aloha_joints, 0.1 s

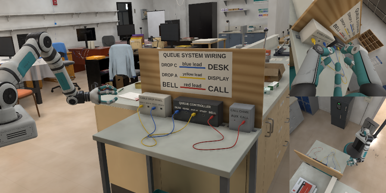R joints -37 52 103 69 -79 66, 687 186 1035, 87 -50 -2, -50 -87 0, 39, tips 0 -27 147, 26 -9 146, 16 22 146, -16 22 146, -26 -9 147. Torso joints 736. Base. Camera -31 -1249 1467, 52 81 -28, 82 -56 -7
[-0.646, 0.905, 1.791, 1.210, -1.379, 1.155, 0.24, 0.000, -0.027, 0.147, 0.026, -0.009, 0.146, 0.016, 0.022, 0.146, -0.016, 0.022, 0.146, -0.026, -0.009, 0.147, 0.736, 0.000, 0.000, 0.000]

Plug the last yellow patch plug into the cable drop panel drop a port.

[-0.656, 0.849, 1.853, 1.224, -1.390, 1.158, 0.24, 0.000, -0.027, 0.146, 0.027, -0.008, 0.146, 0.016, 0.022, 0.147, -0.016, 0.022, 0.146, -0.026, -0.009, 0.147, 0.736, 0.000, 0.000, 0.000]
